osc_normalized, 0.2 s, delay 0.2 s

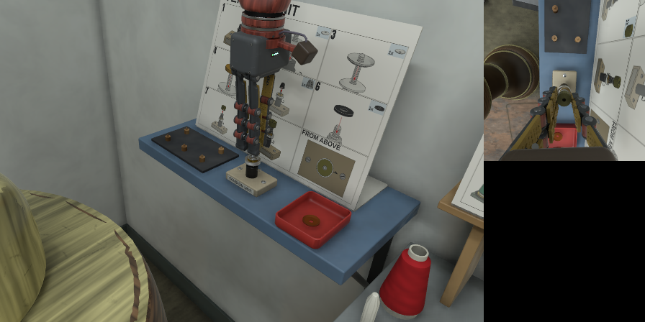R 513 -8 93, 0 0 -100, 99 -15 0, 23. Base. Camera -24 -294 409, 74 43 -51, 52 -85 5

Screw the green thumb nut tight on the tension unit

[-0.002, -0.001, -0.001, -0.002, 0.002, -0.613, 1.00, 0.000, 0.000, 0.000]
